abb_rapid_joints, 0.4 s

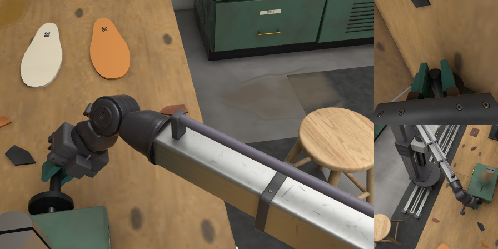R joints 44 168 168 34 -59 -143, 706 -513 947, 70 -1 -71, -71 1 -70, 20. Torso joints 608. Camera 552 46 1621, -12 -68 -72, -99 17 0
MoveAbsJ [44.1,167.7,167.7,33.8,-59.5,-143.0], vmax, fine, tool0;
g_MoveTo 19.6;
Set_torso [607.9];

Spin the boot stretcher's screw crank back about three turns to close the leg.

MoveAbsJ [44.6,170.6,170.6,34.4,-59.5,-143.6], vmax, fine, tool0;
g_MoveTo 59.7;
Set_torso [607.0];
